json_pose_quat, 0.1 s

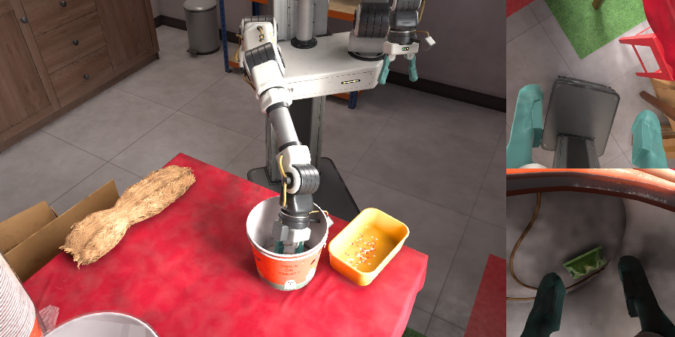R 692 -262 752, 40 -26 -88, 86 43 27, 44. L 363 121 980, 27 -5 -96, -1 -100 5, 72. Camera 1283 -431 1560, -75 13 -65, 21 98 -4
{"right": {"position": [0.692, -0.262, 0.752], "rotation": [0.247, 0.534, 0.808, 0.001], "gripper": 0.044}, "left": {"position": [0.363, 0.121, 0.980], "rotation": [0.027, 0.990, -0.001, 0.137], "gripper": 0.072}}

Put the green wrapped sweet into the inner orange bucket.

{}
